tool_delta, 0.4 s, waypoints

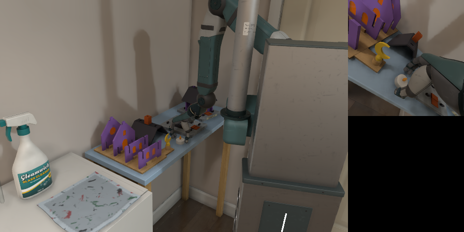R 39 576 1091, 0 100 0, -78 0 63, 56, tips 15 11 124, 21 82 125, 4 82 125. Base. Camera 582, 1 40 92, 100 -2 0

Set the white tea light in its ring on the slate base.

R500500505500500501500t500500500i500500500m500500500 B500500500
